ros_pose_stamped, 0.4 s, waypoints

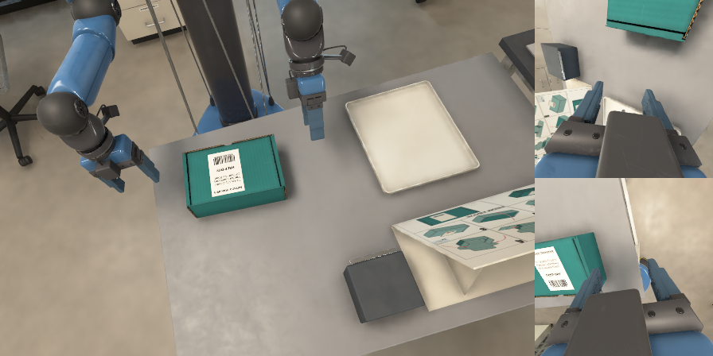R 475 -214 132, 14 13 -98, -1 -99 -14, 76. L 448 194 148, 50 -1 -86, -86 2 -50, 66. Base. Camera 862 73 805, -43 0 -90, 19 98 -10
right_pose: {position: {x: 0.4753, y: -0.2139, z: 0.1323}, orientation: {x: -0.995, y: 0.009, z: -0.070, w: 0.068}}
right_gripper: {position: 0.0757}
left_pose: {position: {x: 0.4479, y: 0.1941, z: 0.1477}, orientation: {x: -0.674, y: 0.691, z: -0.186, w: 0.183}}
left_gripper: {position: 0.0660}
base: {forward: 0.0000, left: 0.0000, turn_left: 0.000}

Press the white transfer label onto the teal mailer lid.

finished: true
